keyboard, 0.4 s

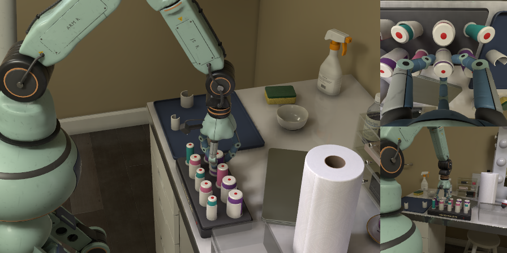R 70 1019 1269, -1 100 0, 27 0 96, 35, tips 0 -26 146, 22 13 146, -22 12 146. Base. Camera 1101, 0 58 81, 100 0 0

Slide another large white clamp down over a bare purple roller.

> f10 x15
